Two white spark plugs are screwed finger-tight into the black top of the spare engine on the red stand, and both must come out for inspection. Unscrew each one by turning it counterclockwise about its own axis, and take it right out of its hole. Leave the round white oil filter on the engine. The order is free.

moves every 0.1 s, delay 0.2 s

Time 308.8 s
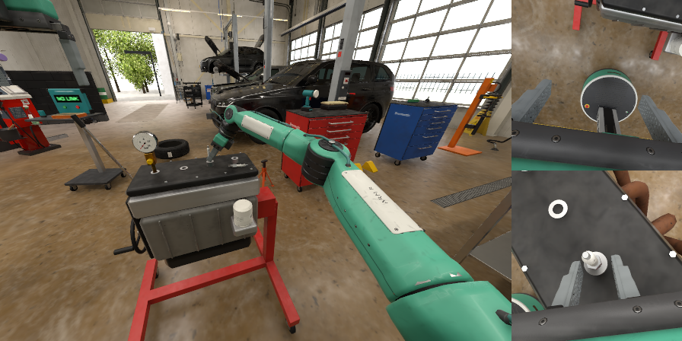C529 R451576418444582511519500598037e546546347 L400504338499600500594501533110e400485252

R499498497500547500500e486467488
R498499497500549500500
R498499498500552500500 L500500498
R498500499500554500500e438489483
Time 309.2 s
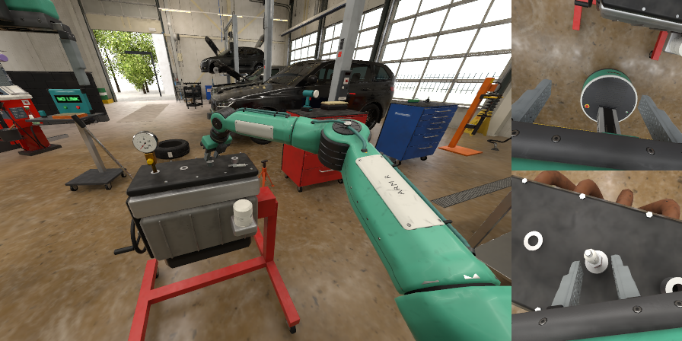C529 R451575418462582543575500567037e550533344 L400503338499600500594501533110e400485252

R499501501500553500500
R499502501500547500500 L500499499
R501504502500539500463
R502503501500527500500
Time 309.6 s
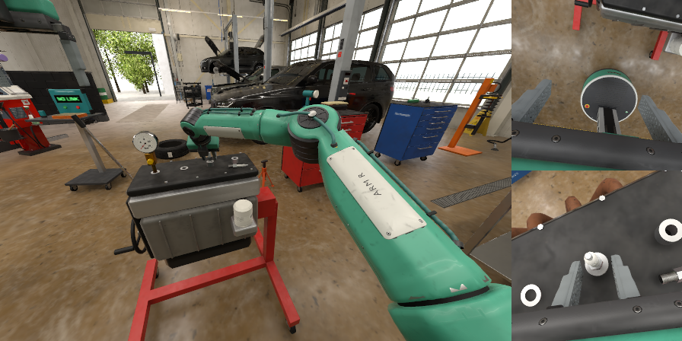C529 R450575418502582558600500497037e528527337 L400504338499600500594501533110e400485252

R502502498499515500500
R502501498
R502501498500499500500
R501500498500492500500 L502499499
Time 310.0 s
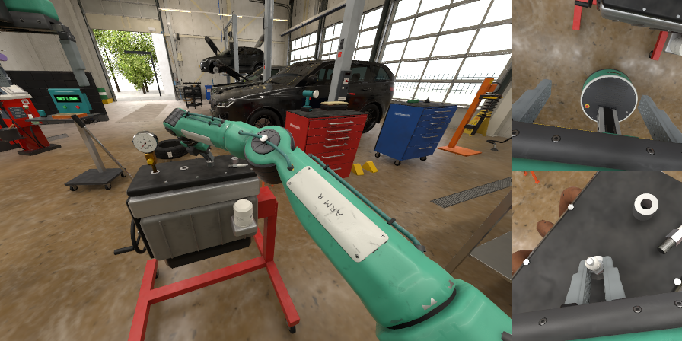C529 R450576419525582552590500456016e509537331 L400504338500600500594501533110e400485252

R501500497499485500500e523486508
R501499496499477500500
R501498495499469500500
R502497495499463500500e549487514
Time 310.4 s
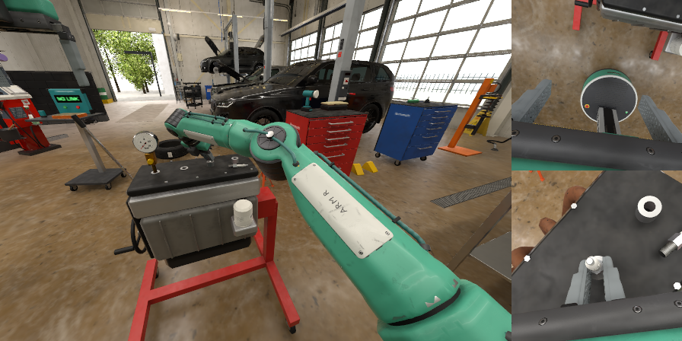C529 R450576419520581555594500466016e514533333 L400504338500600500594501533110e400485252

R502497495498461500500
R503497495498460499500
R503497495499460499500
R504497495499459500500e534519513
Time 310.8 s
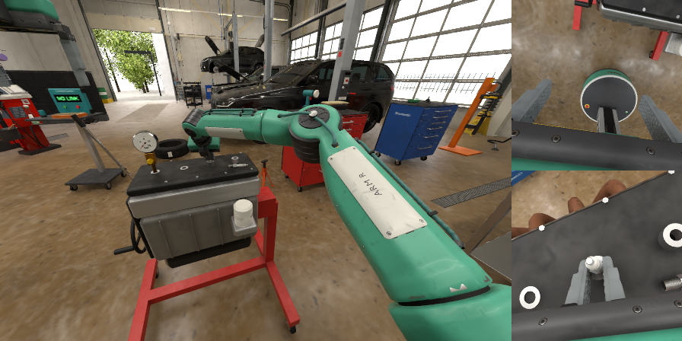C529 R450576419486582556597500523016e540528340 L400504338500600500594501533110e400485251

R504496495499459500500 L501498497
R504496496500460500500 L501498497
R505496497500460500500
R505497497500460500500
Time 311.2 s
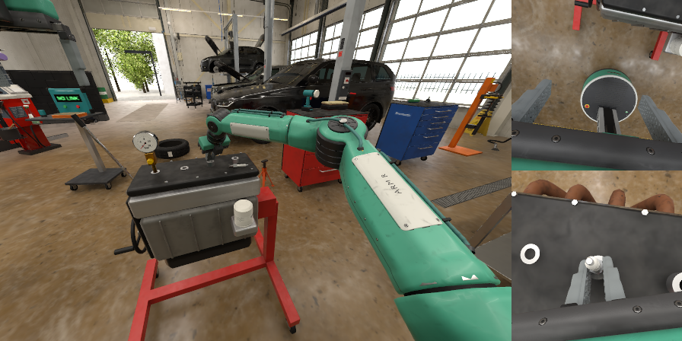C529 R450576418460582542573500569016e550534344 L400504338500600500594501533110e400485251

R504497498500461500500
R503498499501467500500
R503499499501474500500
R503500499501483501500
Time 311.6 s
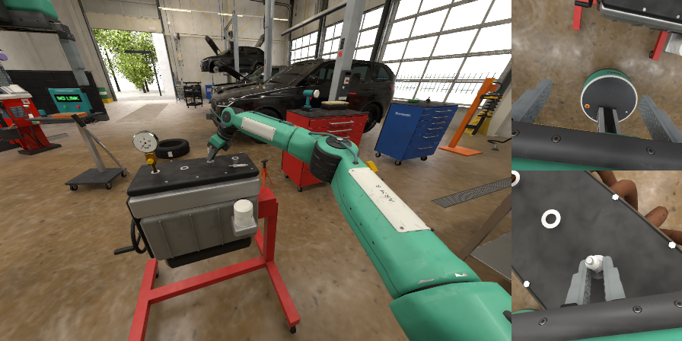C529 R450576418444582513523501597016e547546347 L400504338500600500594501533110e400485251

R503500499500491501500
R503500499500496500500 L502499499
hold
hold
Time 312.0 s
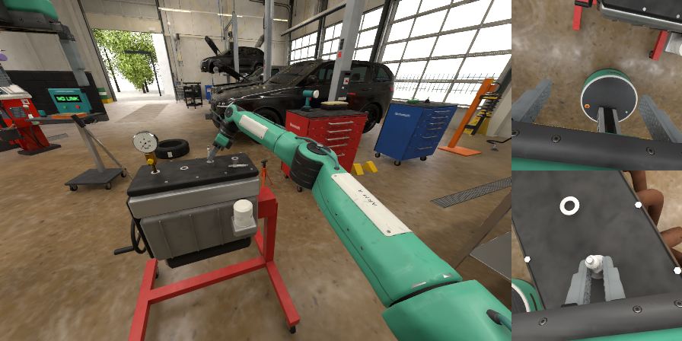C529 R450576418443582497495500600016e536549346 L400504338500600500594501533110e400485252

R504500499500501500521
R504500500500503500500
R503499499500506500500e507499502 L502499499
R503497498500515500500
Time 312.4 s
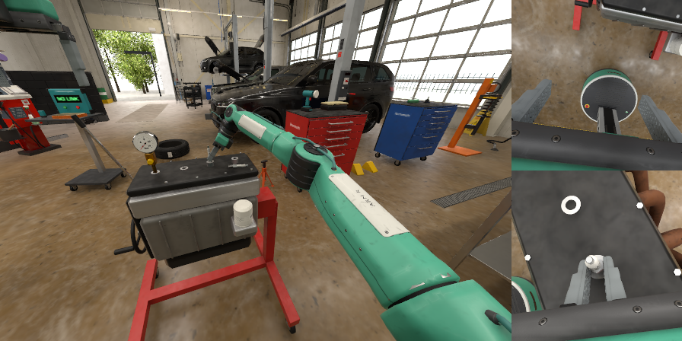C529 R450576418443582497494500600028e535549346 L400504338500600500594501533110e400485252

R504495497500525500500e536489504
R504495497500535500500e535481500
R502496496500542500500e523475496
R500497496500545500500e507471492
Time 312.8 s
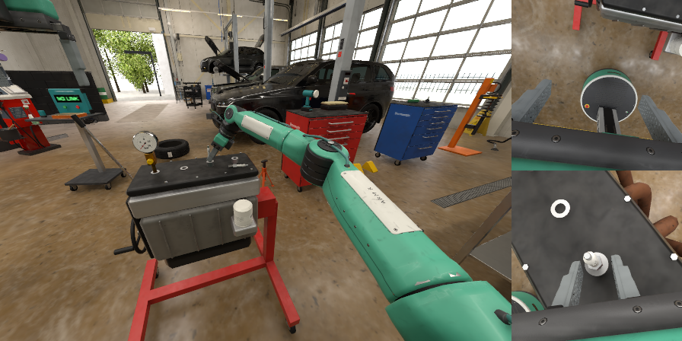C529 R451576418444582509516500599037e546546347 L400504338500600500594501533110e400485252

R499498497500547500500e489468489
R499499497500549500500
R498500498500552500500
R498500499499554500500e440487482
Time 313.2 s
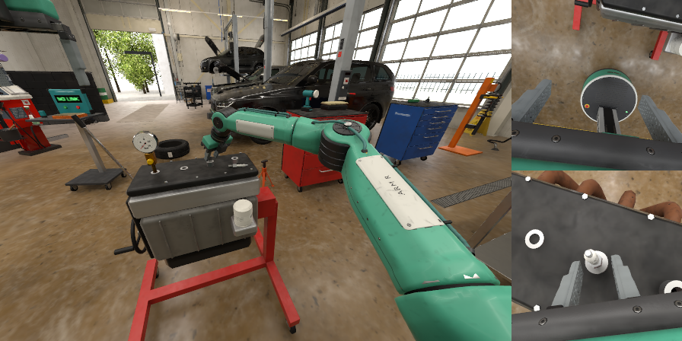C529 R451575418461582542572500569037e550533344 L400504338499600500594501533110e400485252

R498501500500553500500
R499501501500549500500
R501503501500540500500
R502504501500529500463 L501499499
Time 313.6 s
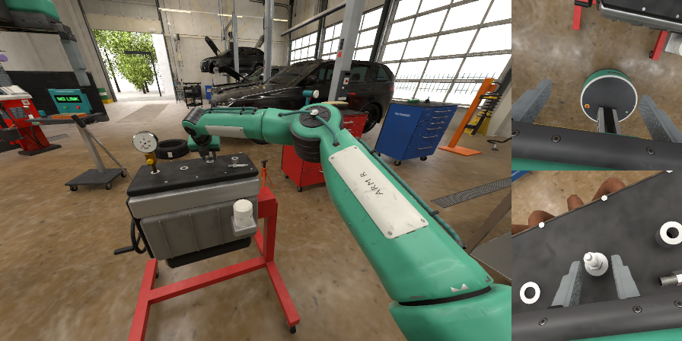C529 R450575418500582557600500500037e529526337 L400504338499600500594501533110e400485252

R502502499500517500500
R502500498
R502499498500500500500
R502499498500494500500
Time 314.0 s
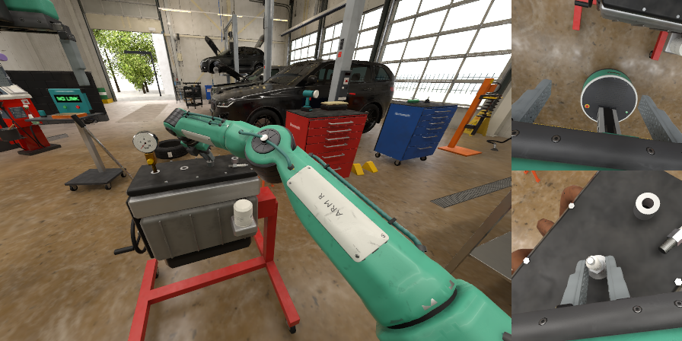C529 R450576419525582552590500457016e509536331 L400504338500600500594501533110e400485252

R501498497500487500500e520487506
R501497497500479500500
R501496496500470500500
R502495495499464500500e549485514
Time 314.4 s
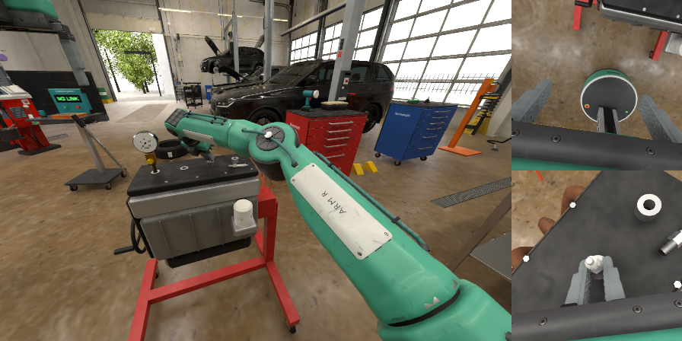C529 R450576419518582555595500468016e517531334 L400503338500600500594501533110e400485252

R502495495499461500500e549492513
R503495495500460500500e546502514
R503495495500460500500e541511514
R503495495500460500500e535518513
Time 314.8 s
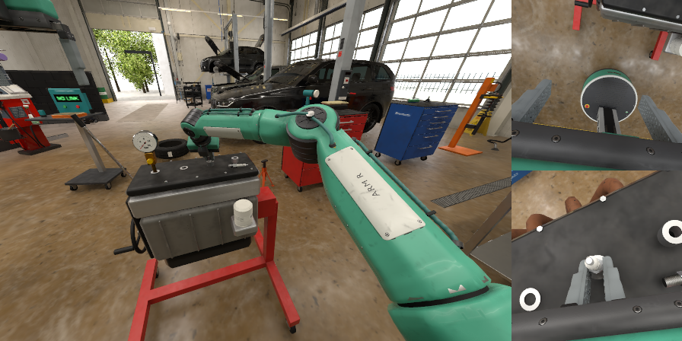C529 R450576418492582557599500513016e534526338 L400504338500600499594501533110e400485251

R504495496500459499500e526525513
R504494496500459500500e517530512
R505494497500460500500e506531510
R504495497500460500500e492529507
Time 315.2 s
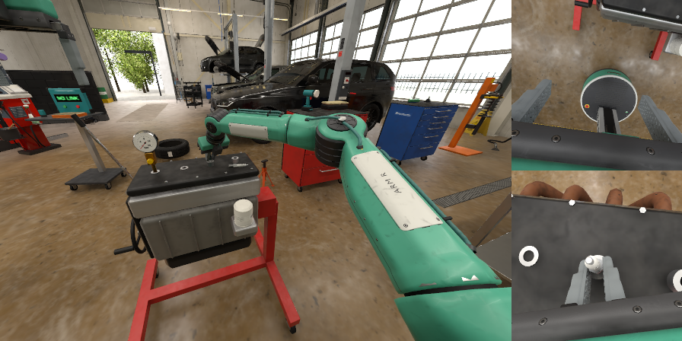C529 R450576418462582543575500566016e550533343 L400504338500600500594501533110e400485251

R504495498501461500500e478525504 L501498497
R503496499501465501500e467520500
R503497499501473501500
R502498499501481501500 L502499498
